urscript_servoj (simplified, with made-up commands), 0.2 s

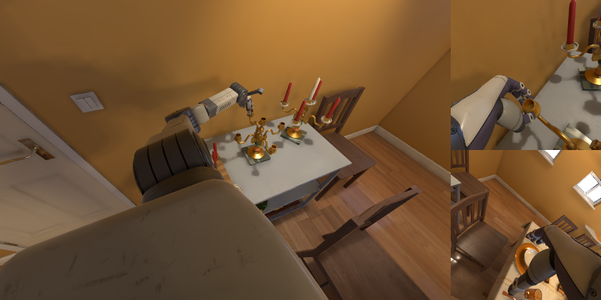R joints 56 77 -29 120 -105 86 -146, 487 -363 1316, 1 1 -100, 100 4 1, 96, tips 15 -12 123, 21 106 124, 4 106 125, -13 107 122, -28 104 102. L joints 10 60 1 63 46 -47 45, 521 723 1025, 26 -14 -95, -52 -86 -2, 20, tips 16 -28 124, 27 -63 125, 6 -62 125, -10 -43 56, -22 -42 51. Torso joints 893. Base. Head 66 50. Camera 81 71 1600, 26 59 -77, 92 -40 0
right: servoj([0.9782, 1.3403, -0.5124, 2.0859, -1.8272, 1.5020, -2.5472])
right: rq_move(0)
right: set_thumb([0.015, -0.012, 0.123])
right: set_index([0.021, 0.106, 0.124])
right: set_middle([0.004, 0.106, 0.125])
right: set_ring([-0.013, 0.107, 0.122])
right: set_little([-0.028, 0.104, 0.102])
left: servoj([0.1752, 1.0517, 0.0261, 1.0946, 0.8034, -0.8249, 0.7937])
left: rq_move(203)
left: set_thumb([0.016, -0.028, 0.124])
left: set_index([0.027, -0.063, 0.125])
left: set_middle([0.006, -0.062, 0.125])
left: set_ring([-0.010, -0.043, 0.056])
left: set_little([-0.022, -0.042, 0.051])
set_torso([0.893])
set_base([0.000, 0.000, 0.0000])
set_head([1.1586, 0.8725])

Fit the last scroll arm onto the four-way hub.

right: servoj([0.9762, 1.3427, -0.5119, 2.0850, -1.8258, 1.4991, -2.5487])
left: servoj([0.1743, 1.0508, 0.0255, 1.0966, 0.8036, -0.8265, 0.7952])
left: rq_move(242)
left: set_thumb([0.024, -0.066, 0.106])
left: set_index([0.020, -0.038, 0.114])
left: set_middle([0.005, -0.044, 0.116])
left: set_ring([-0.011, -0.042, 0.056])
left: set_little([-0.022, -0.042, 0.050])
set_base([0.000, 0.000, 0.0001])
set_head([1.1575, 0.8723])
